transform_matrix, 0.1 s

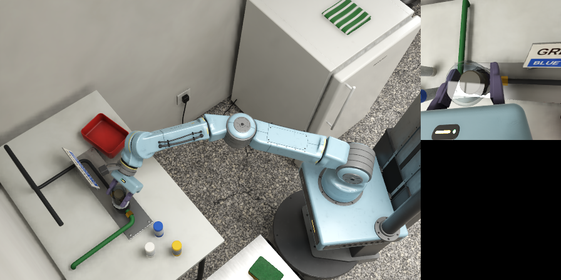R 877 0 110, 58 52 -63, 67 -74 0, 54. Base. Camera 707 642 1583, -11 -48 -87, -99 13 5
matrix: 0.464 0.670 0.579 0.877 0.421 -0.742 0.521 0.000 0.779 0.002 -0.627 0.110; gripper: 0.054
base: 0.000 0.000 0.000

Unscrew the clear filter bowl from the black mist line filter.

matrix: 0.459 0.671 0.582 0.876 0.413 -0.741 0.529 0.000 0.786 -0.003 -0.618 0.116; gripper: 0.045
